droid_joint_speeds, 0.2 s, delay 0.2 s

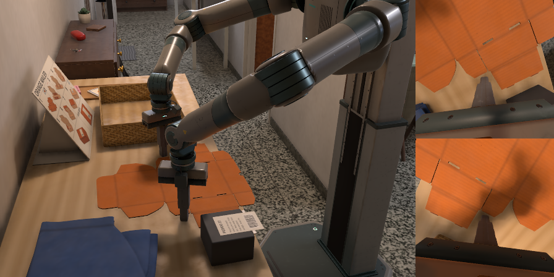R joints 69 28 -99 87 72 -71 -45, 611 -145 12, 0 0 -100, 95 31 0, 0. L joints 84 32 -123 86 86 -53 -56, 623 239 12, 0 0 -100, -93 38 0, 0. Torso joints 801. Base. Camera 846 1262 788, -24 -86 -45, -96 27 0

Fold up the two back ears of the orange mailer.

[0.01, -0.02, 0.00, 0.00, 0.00, -0.01, 0.02, 1.00, 0.00, -0.02, 0.01, 0.01, 0.00, -0.02, 0.03, 1.00, 0.000, 0.000, 0.000, 0.00]
